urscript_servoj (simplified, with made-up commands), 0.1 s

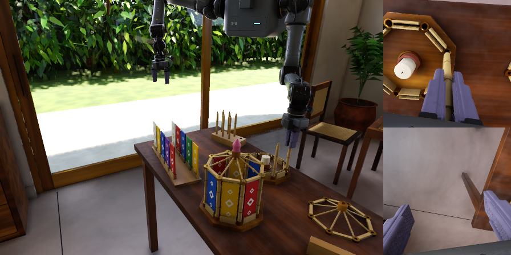R joints -44 114 2 121 -43 -6 129, 310 -435 303, 0 0 -100, 0 100 0, 94. L joints 3 1 24 90 -5 -93 -49, 418 406 164, 0 0 -100, 50 87 0, 11. Torso joints 658. Base. Camera 1378 627 600, -74 -56 -38, -61 79 1
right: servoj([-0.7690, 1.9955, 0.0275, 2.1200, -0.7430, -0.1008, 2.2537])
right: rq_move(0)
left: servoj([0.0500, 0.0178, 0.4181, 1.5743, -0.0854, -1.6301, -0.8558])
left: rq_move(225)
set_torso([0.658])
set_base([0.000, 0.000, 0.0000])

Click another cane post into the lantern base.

left: servoj([0.0486, 0.0185, 0.4162, 1.5660, -0.0845, -1.6196, -0.8538])
left: rq_move(255)
set_base([0.000, 0.000, -0.0002])
